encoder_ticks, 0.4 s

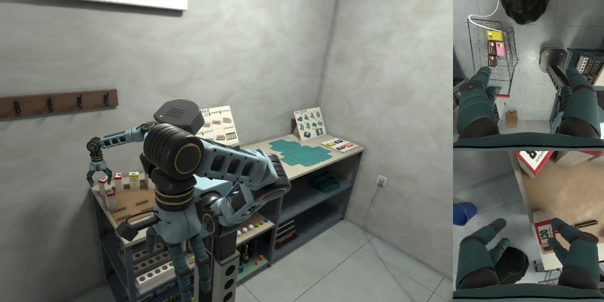R joints 75 120 -94 89 -81 74 -16, 191 -666 156, 0 1 -100, -96 28 0, 68, tips 19 -42 131, 19 42 131, -19 42 131, -19 -42 131. L joints 5 143 8 71 -39 115 -95, 342 438 581, 0 0 -100, 0 -100 0, 112, tips 19 66 131, 19 -66 131, -19 -66 131, -19 66 131. Torso joints 793. Base. Camera 522 765 969, -59 -70 -40, -78 63 6
2901,3418,982,3063,1122,2890,1863,68,19,-42,131,19,42,131,-19,42,131,-19,-42,131,2109,3678,2140,2861,1600,3355,965,112,19,66,131,19,-66,131,-19,-66,131,-19,66,131,793,0,0,2048

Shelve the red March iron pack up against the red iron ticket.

2933,3290,903,2668,1214,2897,2011,68,19,-42,131,19,42,131,-19,42,131,-19,-42,131,2108,3678,2140,2861,1600,3355,965,112,19,66,131,19,-66,131,-19,-66,131,-19,66,131,793,0,0,2048
